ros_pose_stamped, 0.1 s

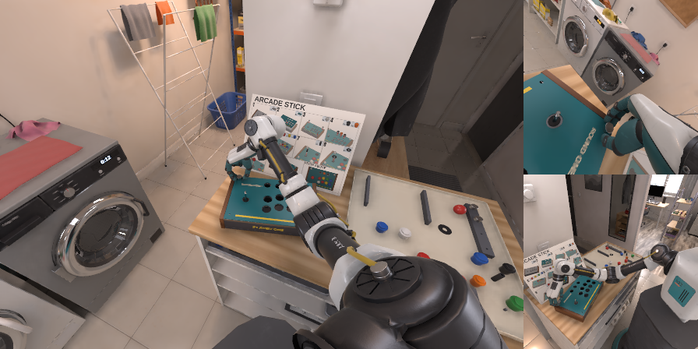R 552 -342 75, -1 0 -100, 67 74 -1, 20, tips 15 30 124, 24 64 125, 7 65 126, -10 40 66, -21 39 59. Base. Head -38 42. Camera 70 -57 611, 57 -45 -69, -61 -79 1
pose: {position: {x: 0.5524, y: -0.3420, z: 0.0751}, orientation: {x: -0.358, y: -0.934, z: 0.004, w: 0.004}}
gripper: {position: 0.0199}
thumb: {thumb_x: 0.0148, thumb_y: 0.0296, thumb_z: 0.1243}
index: {index_x: 0.0236, index_y: 0.0644, index_z: 0.1255}
middle: {middle_x: 0.0066, middle_y: 0.0646, middle_z: 0.1259}
ring: {ring_x: -0.0096, ring_y: 0.0400, ring_z: 0.0656}
little: {little_x: -0.0214, little_y: 0.0388, little_z: 0.0593}
base: {forward: 0.0000, left: 0.0000, turn_left: 0.000}
head: {pan: -0.662, tilt: 0.733}

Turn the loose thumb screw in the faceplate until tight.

pose: {position: {x: 0.5533, y: -0.3408, z: 0.0758}, orientation: {x: -0.267, y: -0.964, z: 0.000, w: 0.003}}
gripper: {position: 0.0141}
thumb: {thumb_x: 0.0148, thumb_y: 0.0336, thumb_z: 0.1243}
index: {index_x: 0.0236, index_y: 0.0594, index_z: 0.1255}
middle: {middle_x: 0.0066, middle_y: 0.0636, middle_z: 0.1249}
ring: {ring_x: -0.0097, ring_y: 0.0397, ring_z: 0.0658}
little: {little_x: -0.0212, little_y: 0.0388, little_z: 0.0593}
base: {forward: -0.0002, left: 0.0000, turn_left: 0.000}
head: {pan: -0.661, tilt: 0.733}
